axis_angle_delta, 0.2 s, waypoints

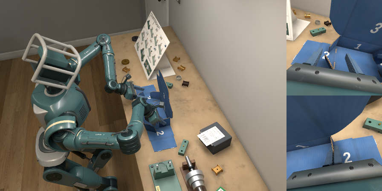R 533 -108 42, 58 -2 -81, 0 -100 3, 2. L 475 115 69, 87 -1 -50, 0 -100 1, 74. Base. Camera 281 -1058 1203, 11 71 -69, 97 -22 -7

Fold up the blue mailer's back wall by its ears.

right position: -0.1 0.0 -0.2; rotation: -0.94 0.33 0.13 1.7; gripper: 0.0
left position: 0.4 0.0 -0.2; rotation: -0.07 0.86 -0.50 0.5
base: 0.0 0.1 0.0
